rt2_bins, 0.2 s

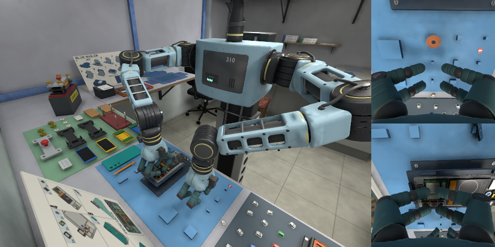R 474 0 47, 0 11 -99, -100 2 0, 6, tips 19 -12 108, 19 11 108, -19 12 108, -19 -11 108. L 446 155 33, 0 -6 -100, -100 0 0, 25, tips 19 21 109, 19 -20 109, -19 -20 109, -19 20 109. Base. Camera 725 354 506, -64 -57 -52, -67 74 0

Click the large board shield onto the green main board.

0 128 128 121 128 128 128 236 128 128 128 128 128 128 128 127 128 128 128 128 128 128 128 128 128 128 198 128 128 128 128 128 128 128 128 128 128 128 128 128 128 128
